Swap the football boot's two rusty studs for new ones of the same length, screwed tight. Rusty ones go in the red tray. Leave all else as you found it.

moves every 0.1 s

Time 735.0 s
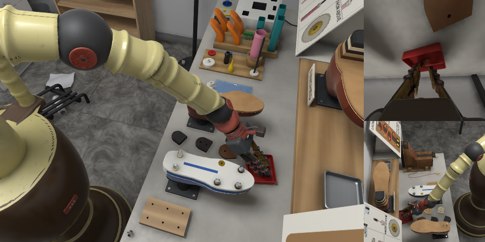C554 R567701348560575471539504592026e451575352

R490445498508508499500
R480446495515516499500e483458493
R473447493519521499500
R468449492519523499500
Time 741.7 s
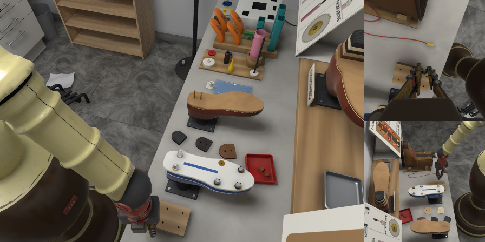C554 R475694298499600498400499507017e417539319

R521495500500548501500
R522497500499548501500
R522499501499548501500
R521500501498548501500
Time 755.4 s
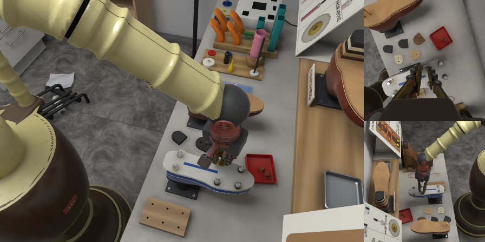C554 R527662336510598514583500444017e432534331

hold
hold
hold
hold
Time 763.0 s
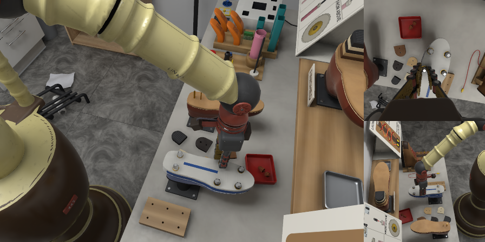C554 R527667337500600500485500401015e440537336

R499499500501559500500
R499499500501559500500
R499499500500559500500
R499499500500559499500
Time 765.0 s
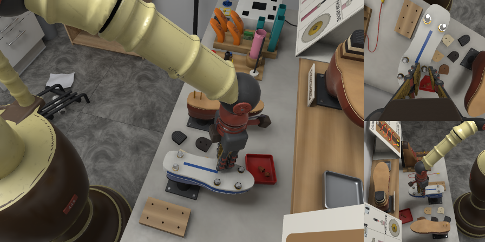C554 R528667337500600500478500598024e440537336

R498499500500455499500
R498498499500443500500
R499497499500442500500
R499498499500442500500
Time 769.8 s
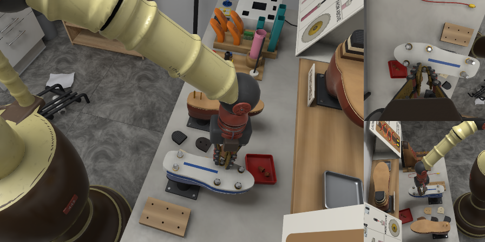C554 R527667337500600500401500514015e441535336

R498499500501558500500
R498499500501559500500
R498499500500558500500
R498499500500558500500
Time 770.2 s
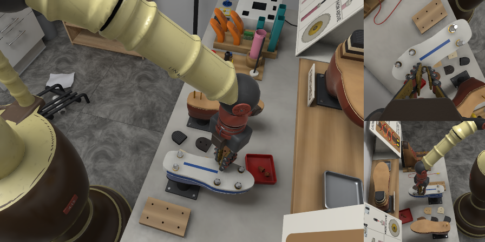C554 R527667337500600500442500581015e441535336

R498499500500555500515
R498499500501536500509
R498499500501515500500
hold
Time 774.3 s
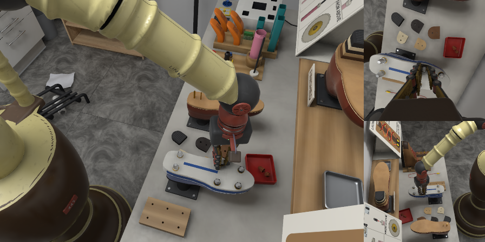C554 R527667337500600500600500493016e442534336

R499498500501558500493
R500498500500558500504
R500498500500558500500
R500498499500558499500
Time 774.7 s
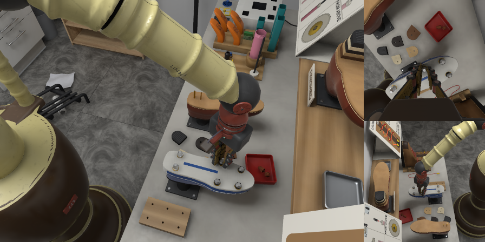C554 R527667337500600499564500423015e442535336

R500498499501557499500
R500499499501557499500
R500499499500558499500
R500499499500558499500
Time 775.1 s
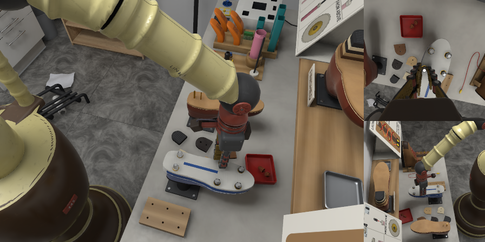C554 R527667337500600499489499401015e442535336

R500499499500558499500
R500499499501558499500
R500499499500558499500
R500499498500558499500
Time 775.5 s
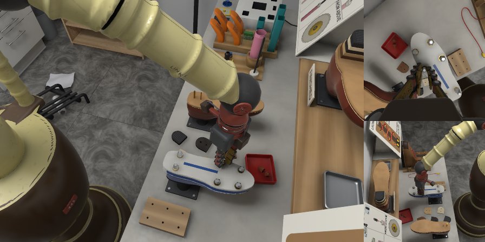C554 R527667337499600500421499439015e442535336

R500499498500557499500
R500499498500557498500
R500499498500558499500
R500499498500558499500
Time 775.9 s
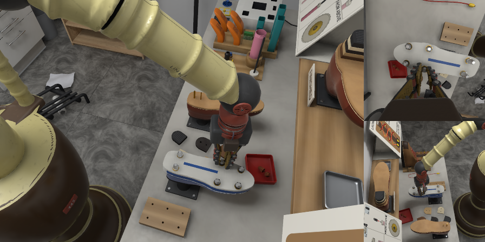C554 R527667337499600500401499515015e442535336

R499499498500558499500
R499499498499558499500
R499499498500558499500
R499499498500558499500
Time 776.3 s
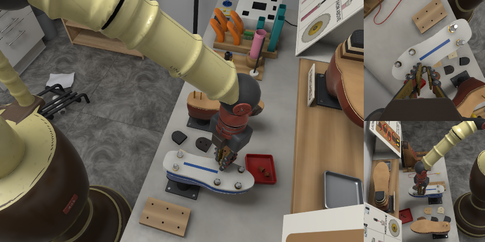C554 R528667337500600501442500582015e442535336

R499499498500554499514
R499499499499535500509
Re501506500
hold
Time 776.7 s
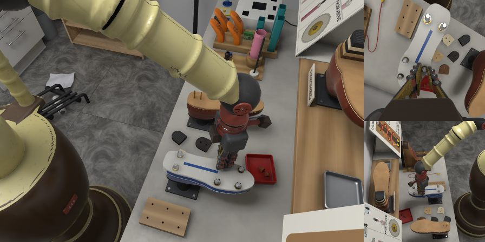C554 R528667337500600500480500598018e442535336

R498499499500500499500
R498498499
hold
hold
hold
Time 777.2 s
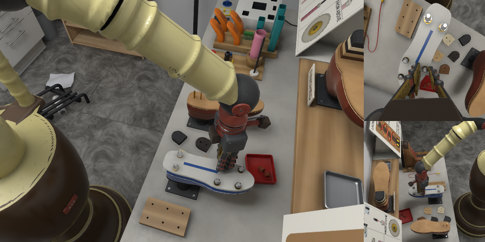C554 R528667337501600500480500598024e442535336

R499498500500478501500
R499498500500455501500
R499498500500443500500
R498498499500442500500
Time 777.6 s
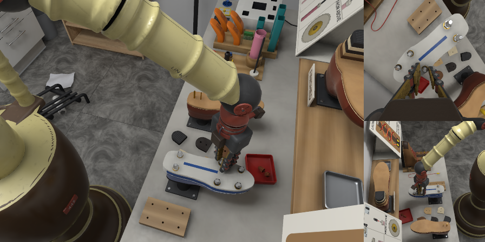C554 R528667337500600500436500577024e442535336

R498498499500442500500
R499498499500442500500
R499498500500443500500
R499498500500443500500
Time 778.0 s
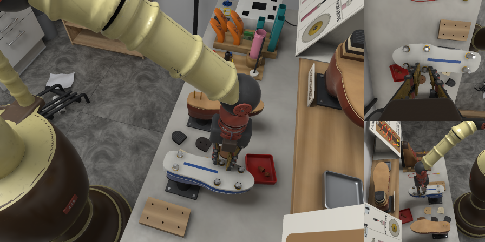C554 R528667337500600500400500507024e442535336

R498498500500442500500
R498498499500442500500
R498498499500442500500
R499498499500442500500
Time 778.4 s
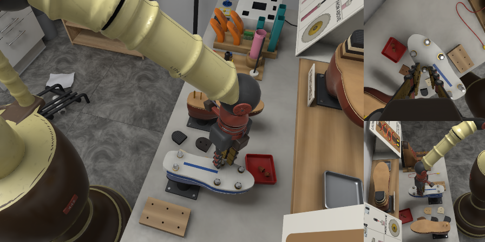C554 R528667337500600500426500433024e442535336

R499498500500442500500
R499498500500442500500
R498498500500443500500
R498499500500443500500
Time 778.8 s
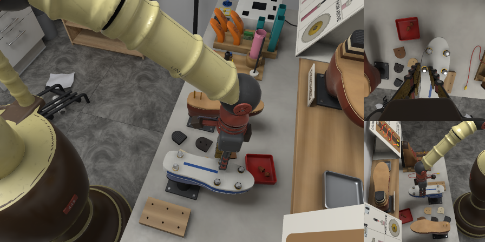C554 R528667337500600500497500400024e442535336

R498498499500442500500
R499498499500442500500
R499498499500442500500
R498499500500442500500
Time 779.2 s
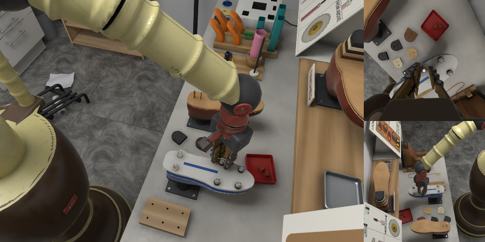C554 R528667337499600500570501428024e442535336

R498499500500442500500
R498498500500443499500
R499498500500443499500
R498498500500442500488
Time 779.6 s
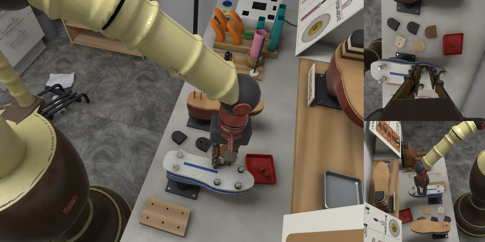C554 R528667337500600500600500500024e442534336

R499498500500442500500
R499498499500446500500
R499498499500465500500
R498498499500489500500
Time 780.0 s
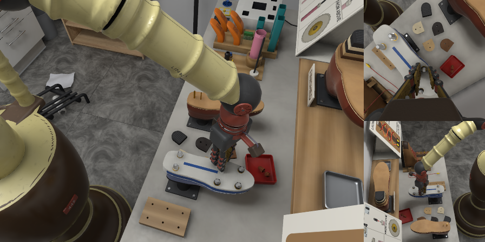C554 R528667337499600500576500564020e442535336

R498498500500520499500
R499498500500543499494
R499498500500555500500
R499498500500558500500
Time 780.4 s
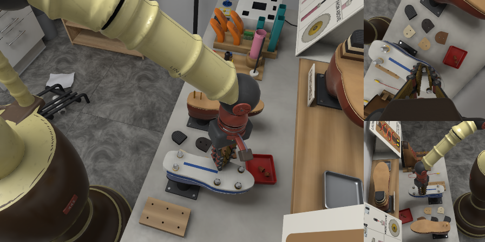C554 R527667337500600500597500524015e442535336

R499498500500558500500
R499498500500558499500
R499498500501558499500
R499498500500558500500
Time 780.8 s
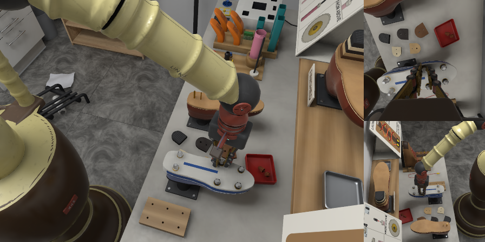C554 R527667337500600500584500446015e442534336

R499498500500558500500
R499498500500558500500
R499498500501558499500
R499498500501558499500
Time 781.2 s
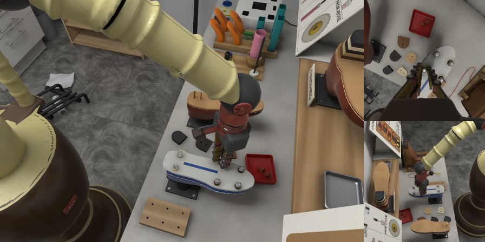C554 R527667337499600500519500402015e442535336

R499498500500558499500
R499498500500557500500
R499499500500557500500
R499499500501558499500
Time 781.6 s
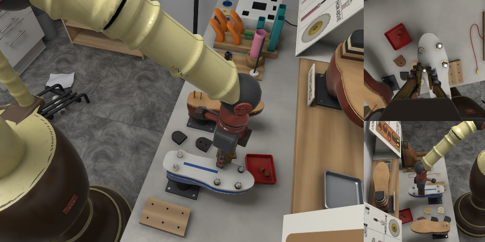C554 R527667337499600500443499418015e443535336

R499499500500558499500
R499499500500558499500
R499499500500558500500
R499499500501558499500
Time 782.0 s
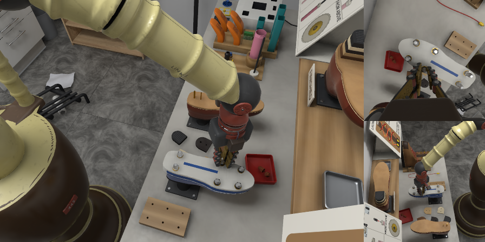C554 R527667337499600500401499485015e443535336

R499499500500558499500
R499499500500558499500
R499499500500558500500
R499499500501558499500
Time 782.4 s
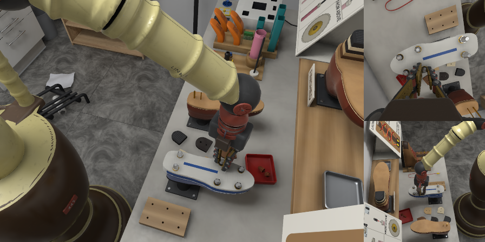C554 R527667337499600500421500561015e443535336

R499499500500558499500
R499499500500554499514
R499499500500535500509
R499499500501515500500
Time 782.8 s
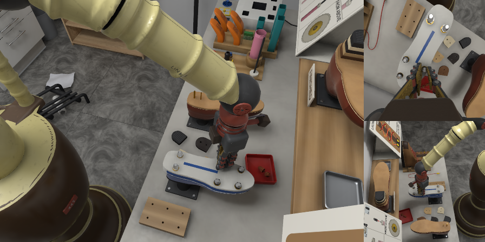C554 R527667337500600500478500598015e443534336

hold
R498498499
hold
hold
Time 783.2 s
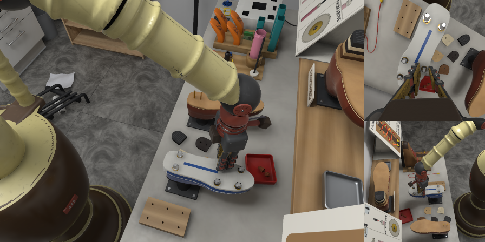C554 R528667337500600500480500598024e443534336

hold
hold
hold
R498498500499477500500
R498498500499455499500
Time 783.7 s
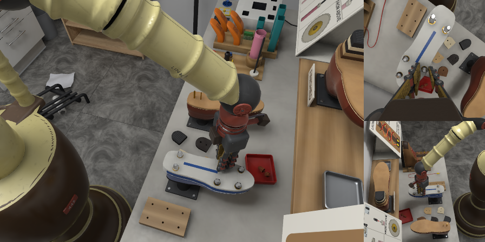C554 R527667337500600500462500592024e443534336

R499498500499443499500
R499498499500442500500
R499498499500442501500
R499498499500442501500
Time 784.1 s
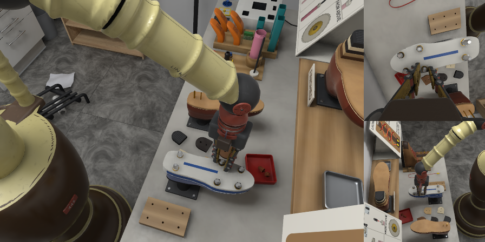C554 R528667337500600500407500537024e442534336

R498498499500442500500
R498498499500442500500
R498498499500442500500
R499498500500442500500
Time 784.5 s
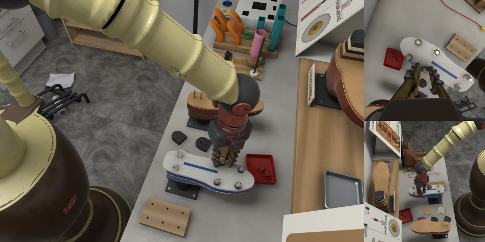C554 R527667337500600500409500458024e442534336

R499499500500442500500
R498499500500442500500
R498498499499442500500
R499497499499442500500
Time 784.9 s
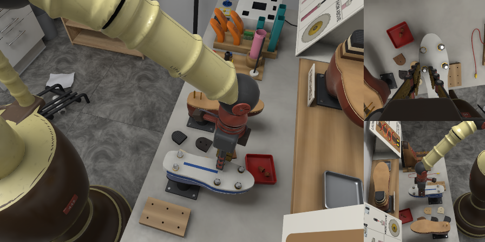C554 R527667337500600499468500405024e442534336

R499498499500442500500
R499499500500442500500
R498499499500442500500
R498498500499442500500
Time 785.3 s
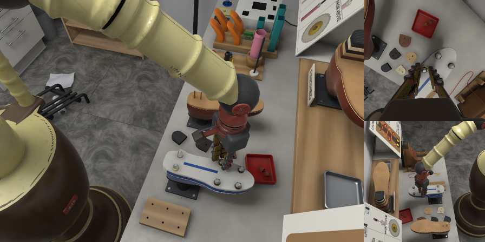C554 R527667337500600500546500411024e442534336

R498498499499442500500
R499498500500442500500
R499498499500442501500
R499498499500442500500
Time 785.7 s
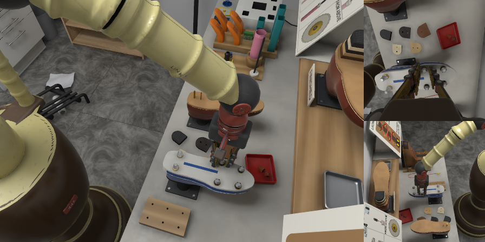C554 R527667337500600500596500472024e443534336

R499498500499442500500
R498498500500442500500
R498498500500442500500
R499498499500445500500
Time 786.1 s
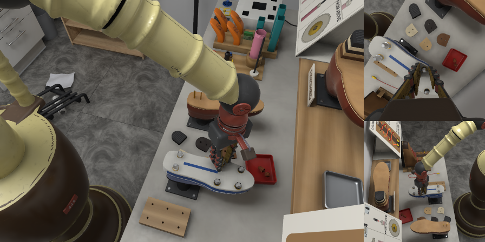C554 R527667337500600500586500550024e443534336

R499498499500464500500
R499498500500485500500
hold
R498498500500500499476
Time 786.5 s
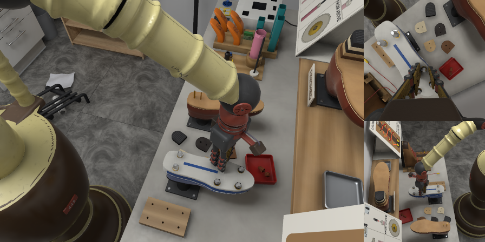C554 R528667337500600500573500568024e443534336

R498498499
hold
hold
hold
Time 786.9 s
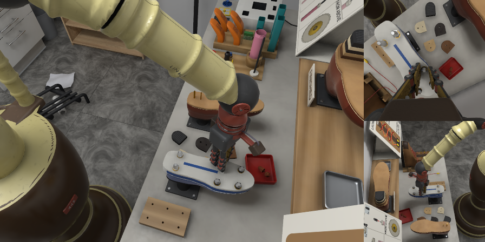C554 R527667337500600500573500568020e442534336

hold
Re502510500
hold
hold
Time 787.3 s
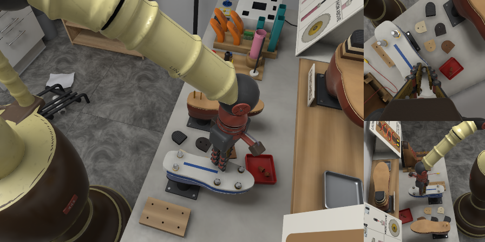C554 R527667337500600500573500568015e442535336

hold
R499498500500504500500
R499498500500523500500
R499498500500543500500
